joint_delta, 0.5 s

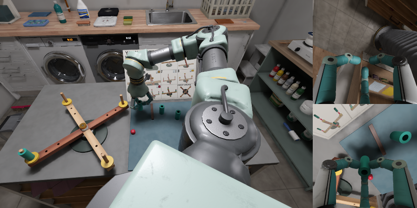R joints 90 79 -110 107 -120 84 32, 382 -471 84, 0 0 -100, -88 47 0, 21, tips 0 -20 132, 16 9 131, -16 8 132. L joints 120 65 -105 123 -111 114 -69, 381 318 295, 0 0 -100, 3 -100 0, 22, tips 0 19 133, 17 -10 133, -16 -9 133. Torso joints 451. Base. Head -61 47. Camera 64 -71 636, 33 -59 -73, -87 -49 0

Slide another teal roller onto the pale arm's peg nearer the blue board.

R566423523708461613724485t500504498i494497496m506497496 L499500500500500499500501t500501500i500500500m500499500 B500500500
